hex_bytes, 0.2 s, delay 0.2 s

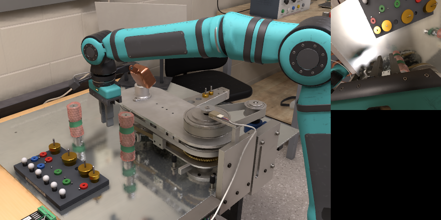R -174 537 1009, 1 100 0, -60 0 80, 20. Base. Camera 730, 0 45 90, 100 0 0

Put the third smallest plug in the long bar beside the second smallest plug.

8827CC9FB800800800D1C800800800
